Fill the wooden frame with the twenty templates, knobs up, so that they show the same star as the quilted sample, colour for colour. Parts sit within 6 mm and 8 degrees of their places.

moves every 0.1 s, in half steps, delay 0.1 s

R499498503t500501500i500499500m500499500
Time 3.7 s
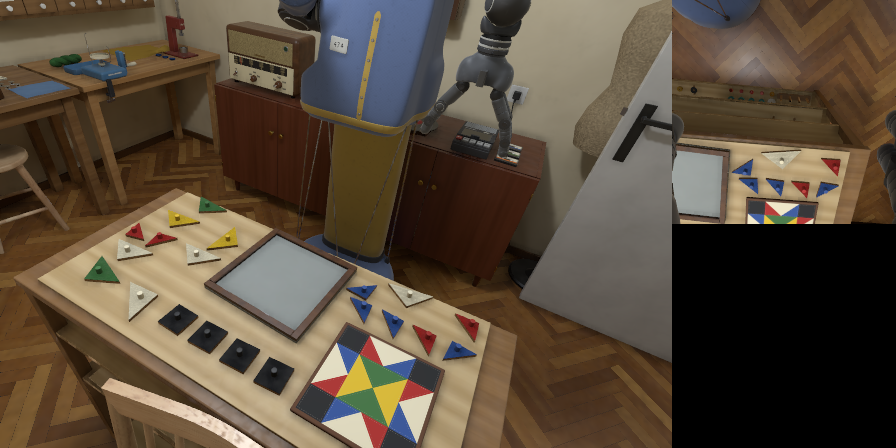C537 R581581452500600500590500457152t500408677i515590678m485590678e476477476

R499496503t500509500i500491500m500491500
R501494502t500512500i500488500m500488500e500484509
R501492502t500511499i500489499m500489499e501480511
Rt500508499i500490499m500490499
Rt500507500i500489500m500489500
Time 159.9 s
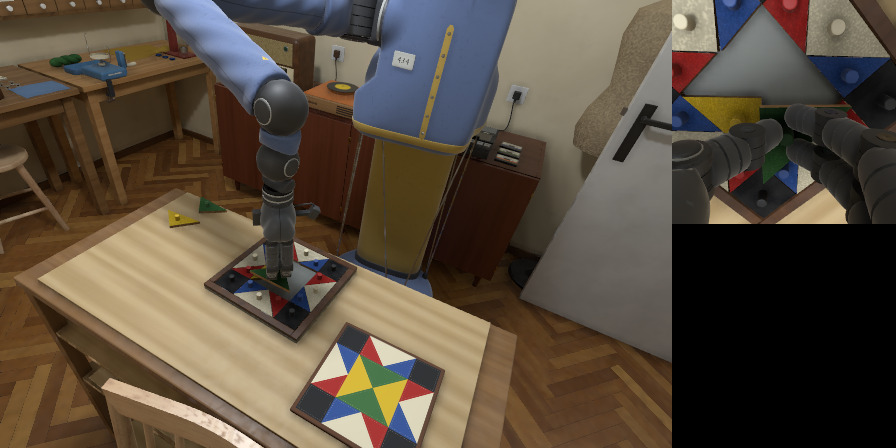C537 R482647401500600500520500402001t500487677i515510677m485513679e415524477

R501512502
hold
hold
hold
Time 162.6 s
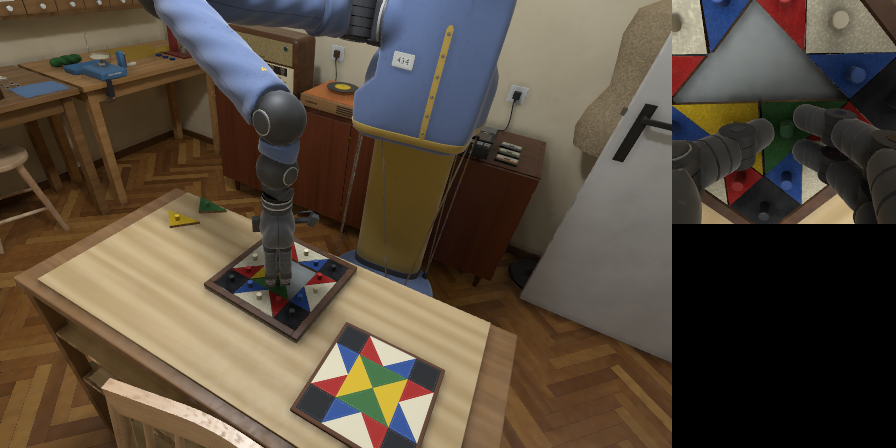C537 R481650401500600500518500402015t500480676i515517677m485519678e414526477

R475466533500472500500e478474533
R463476549500458500500e466474549
R448488566500442500500e453478568
R435494580500430500500
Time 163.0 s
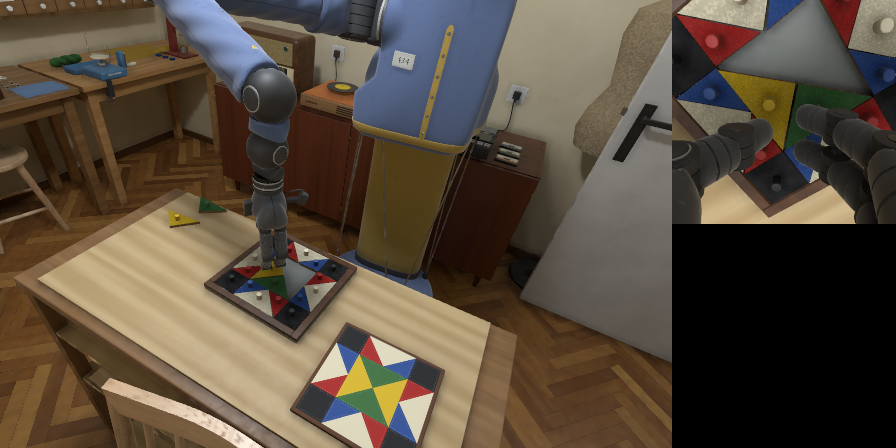C537 R474644409500600499542499409016t500480677i515518678m485519678e409520485

R430498588501422502500
R428498592503420501500
R428498592503420501500e449492600
R426496593501418502500e454490605
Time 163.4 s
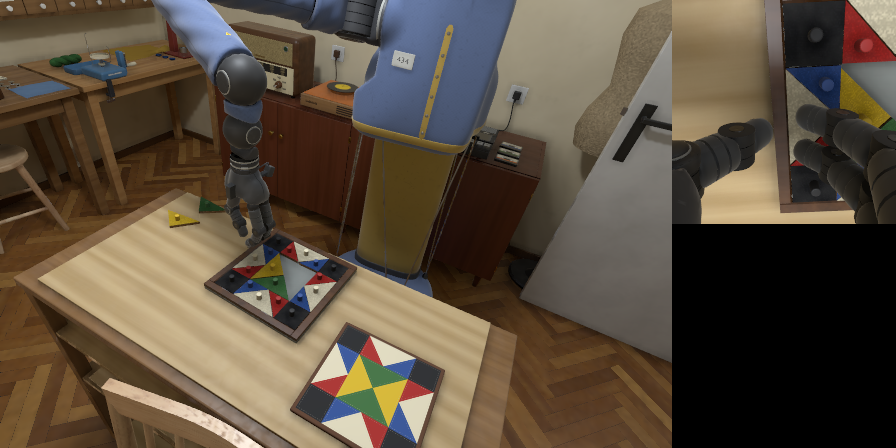C537 R459644427500600500584500446016t500480677i515518678m485519678e398517503

R426496593501418502500e457494607
R428498592503418501500e459502611
R430498591503420501500e465504612
R430498588501422502500e471508611
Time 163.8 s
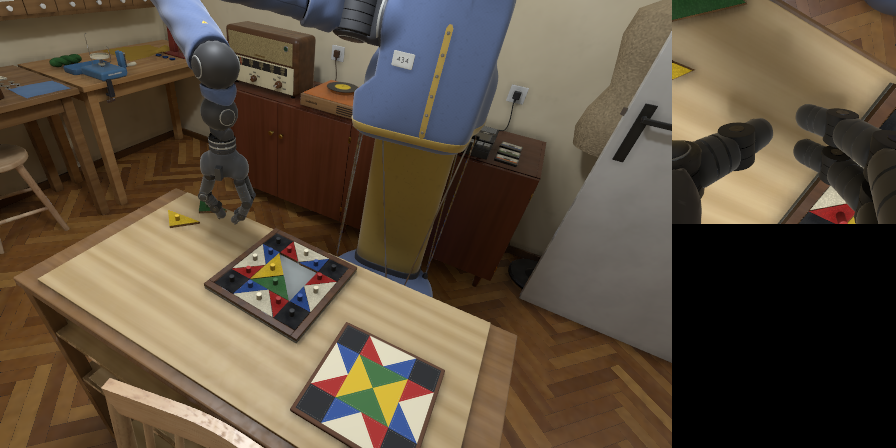C537 R442644447500600500600500502016t500480677i515518678m485519678e388516527

R430502588501422502500e472514617
R432510587503424501500e476522612
R438516577501432502500e485524598
R450518565501442502500e489526582
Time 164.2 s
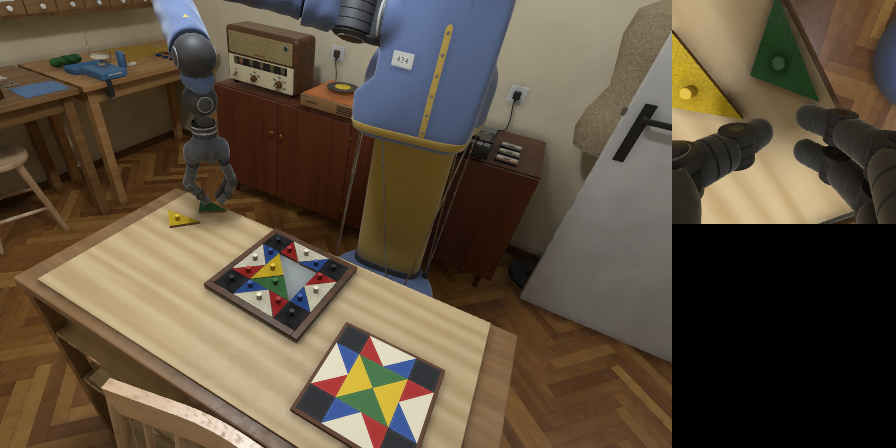C537 R427646465501600500584500555016t500480677i515518678m485519678e382518551

R466516545501458502500e492534560
R479512528501474502500e493538541
R492506514501488502500e495530524
hold
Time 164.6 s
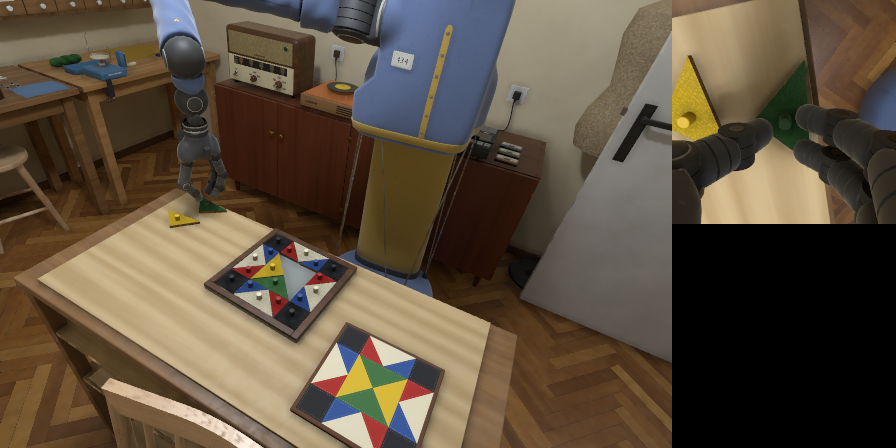C537 R420649473500600500566500575016t500480677i515518678m485519678e380525565

R503498501500500500500
hold
hold
R503510501
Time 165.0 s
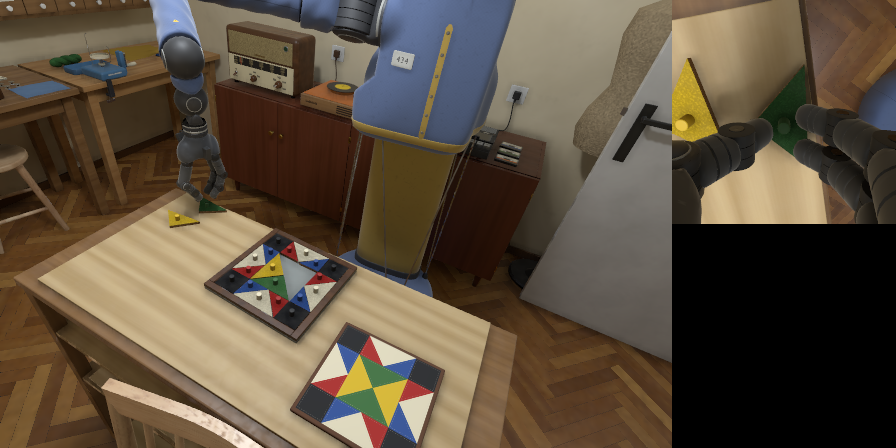C537 R420649474500600500565500576016t500480677i515518678m485519678e380526566

R503522501
R503524501
R501518502t500505500i500496500m500496500
R501512502t500506500i500495500m500495500
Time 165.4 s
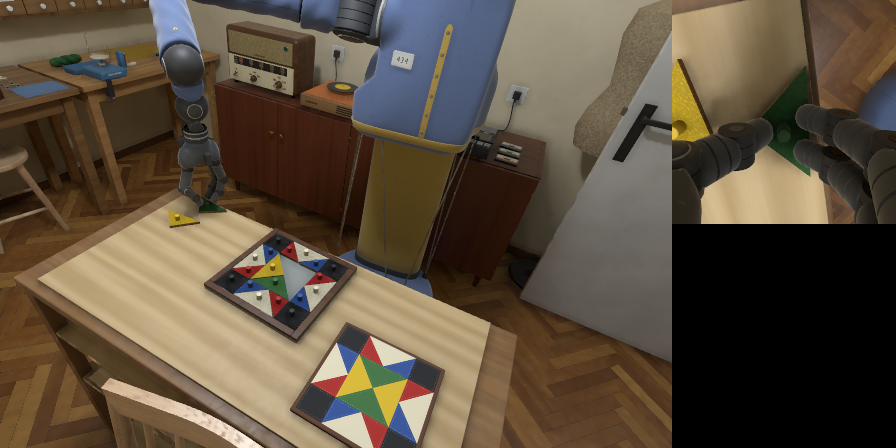C537 R420654473500600500565500576016t500480677i515518678m485519678e380527565

R503506501t500506500i500495500m500495500
R504502500t500506500i500495500m500495500
Rt500506500i500495500m500495500
Rt500500499i500495500m500499500
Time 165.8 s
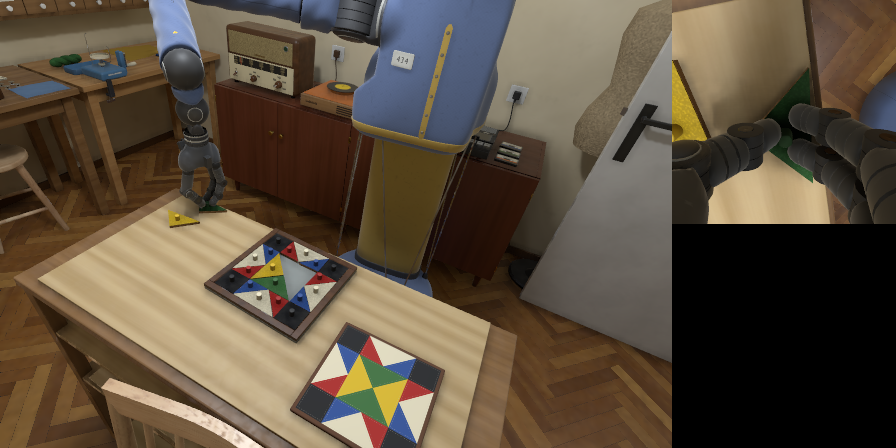C537 R420656473500600500565500576004t500487677i515512678m485514679e379528565

Rt500502499i500499500m500498499
Rt500504498i500499499m500496498
Rm500497499
R501496502t500504499
R503484501
R504470500
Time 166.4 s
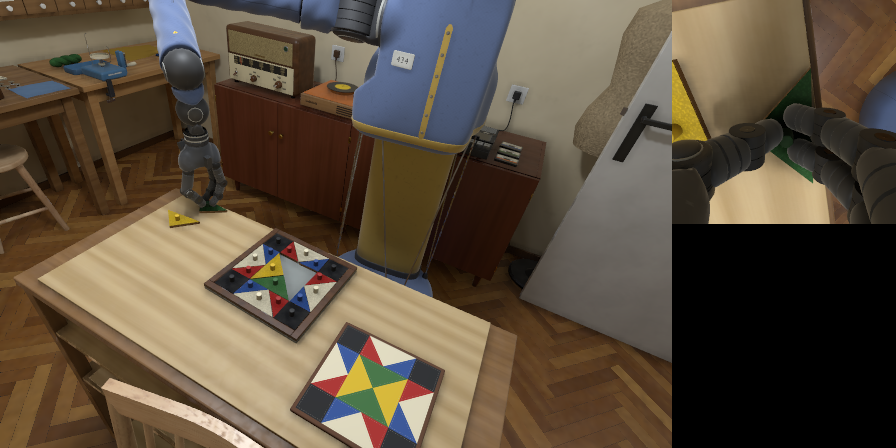C537 R420656473500600500565500576001t500488677i515509677m485514678e379528565

R511460496
R518456487e504478486
R534458471500498500500
R554464453
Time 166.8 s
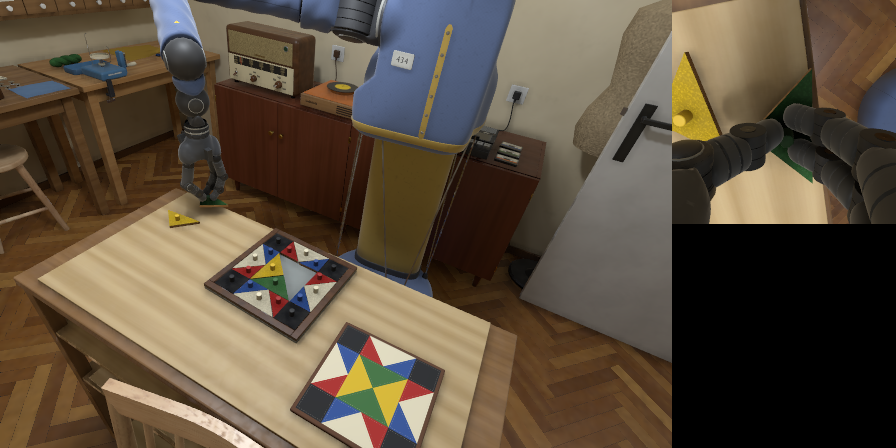C537 R421649472500600499565500576001t500488677i515509677m485514679e380526565

R573472438501498502500
R585480427501496502500e518472386
R594488419e526474375
R598496417499496498500e534480373
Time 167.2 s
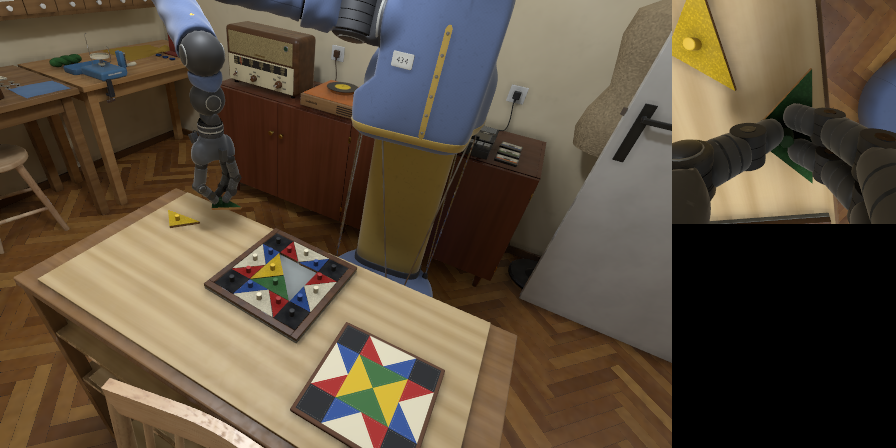C537 R435643460499600500564501577001t500488677i515509677m485514679e383519545

R599498416
R599496416499496498500
R599496416e549494380
R597496415499496498500e553494387
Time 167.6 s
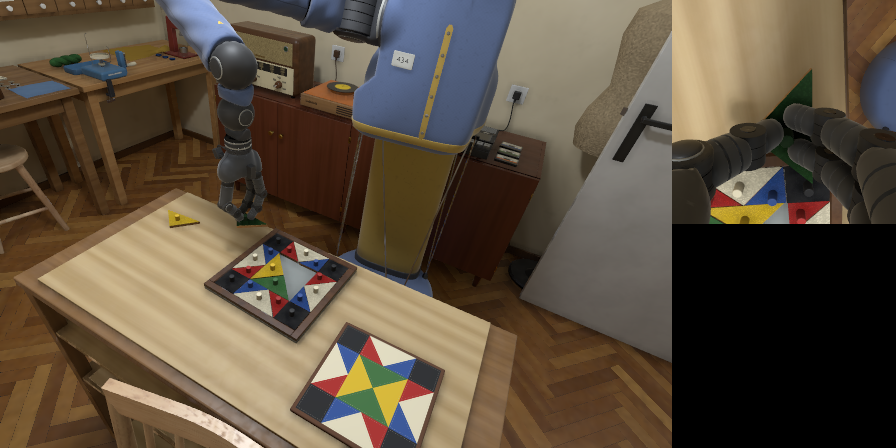C537 R456643442500600500562500579001t500488677i515509677m485514679e391515517

R596498418e560500390
R594500422498498501500e561504396
R582502430498498501500e557508410
R569508443499496498500e547516429
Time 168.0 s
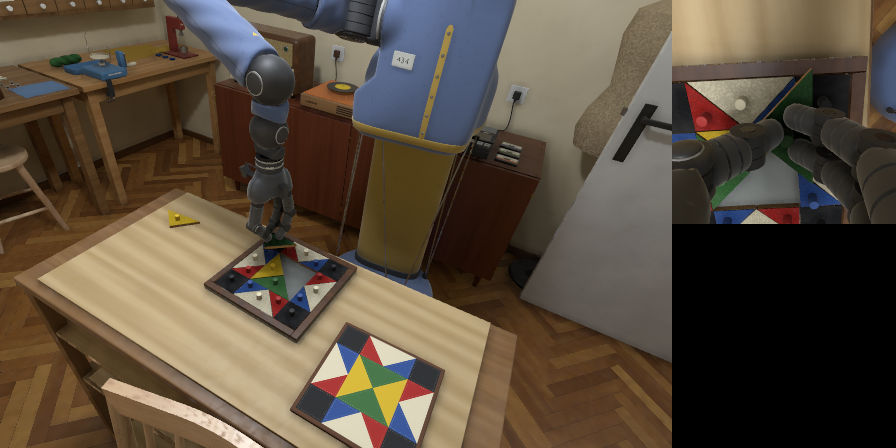C537 R476643425500600501560500580001t500488677i515509677m485514679e405514493

R547516462e528518456
R528522477
R513524490
R506522499
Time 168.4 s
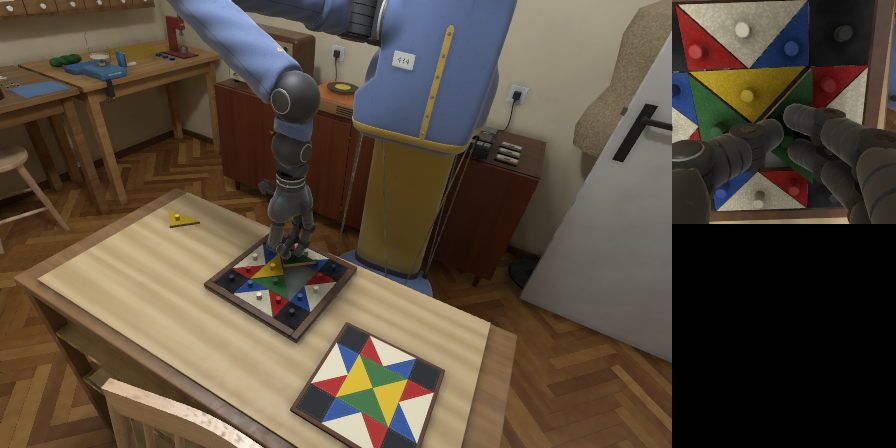C537 R487647415500600501559499581001t500488677i515509677m485514679e413516481

R503514501498500501500
hold
hold
hold
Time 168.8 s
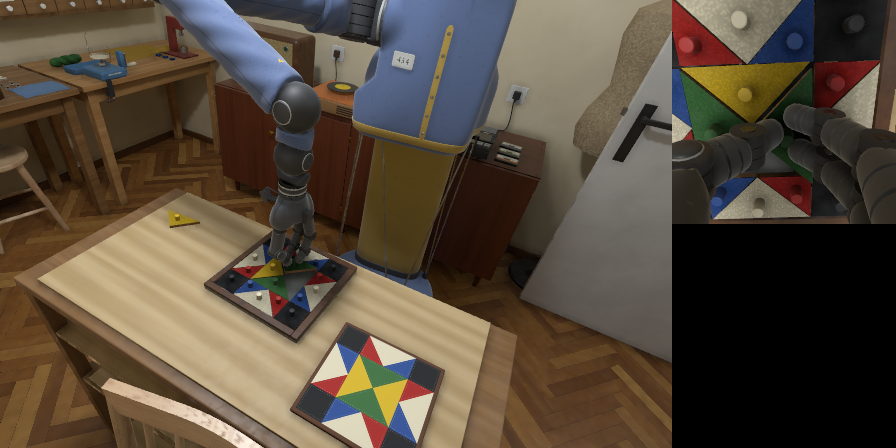C537 R487650415500600500559500581001t500488677i515509677m485514679e414519480

R501498502500502500500
R501502502500504500500
R501506502
R503510501
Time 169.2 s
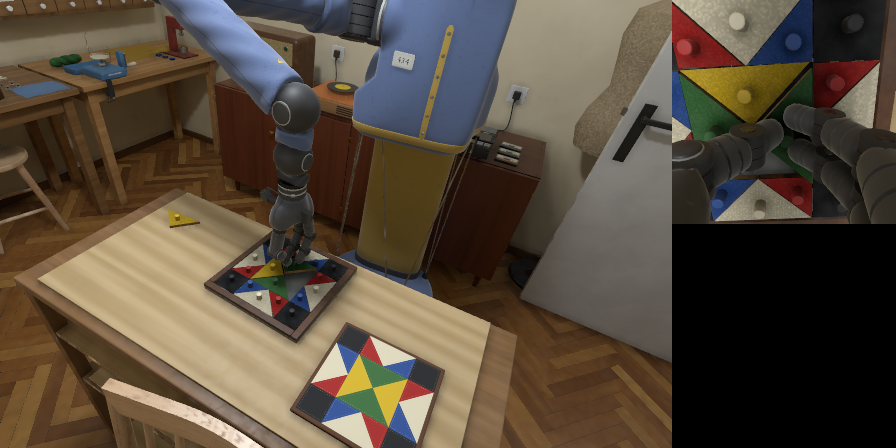C537 R487651415500600500560500580001t500488677i515509677m485514679e413519480

R504508502
R502506503
R503502505
R503502505
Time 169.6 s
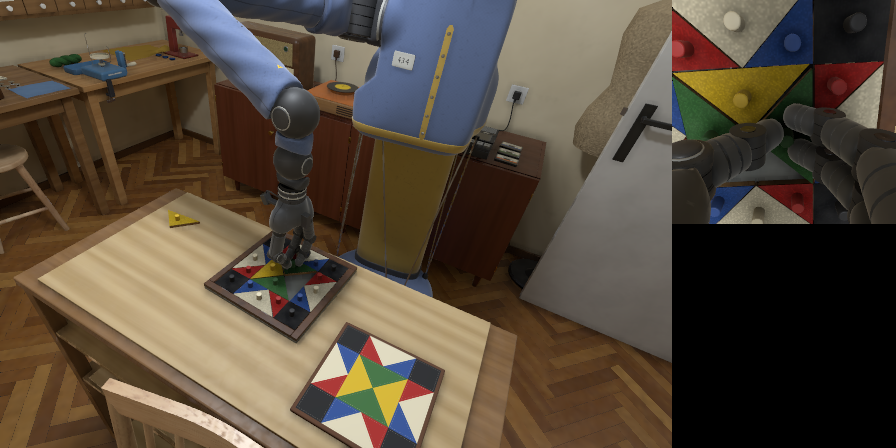C537 R487653415500600500560500580001t500488677i515509677m485514679e413521479

R502502503
hold
R503500501
hold
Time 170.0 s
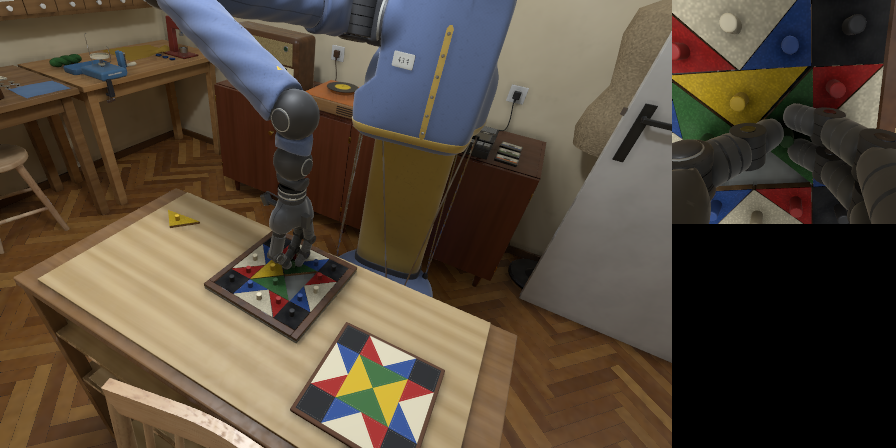C537 R487654416500600500560500580001t500488677i515509677m485514679e413521480

hold
R503498501t500501499m500498499
R503496501t500501500m500499500
Rt500498500i500502500m500502500
Rt500497500i500503500m500503500
R504494502t500496500i500505500m500504500
R503492501t500494500i500507501m500505500
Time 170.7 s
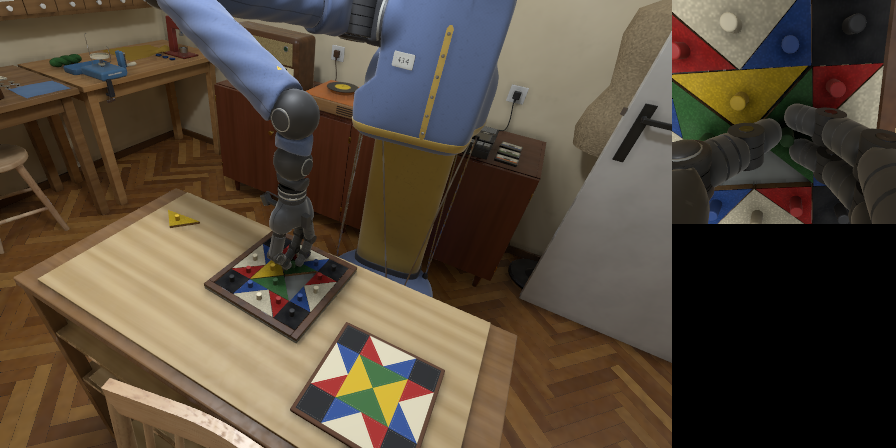C537 R487654416500600500560500580004t500486677i515510677m485516679e413521480

R501482502m500502500
R501472502i500504501
R494462506i500503500e491474517
R484460512
